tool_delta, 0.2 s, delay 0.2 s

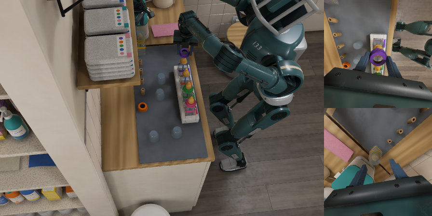R -100 1205 1199, 0 100 0, -40 0 -91, 66. L 122 1208 1049, 0 100 0, 100 0 -10, 48. Base. Camera 2290, 1 85 52, 100 -1 0

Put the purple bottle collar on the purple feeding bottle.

R500500500 L500501531500500500490 B500500500
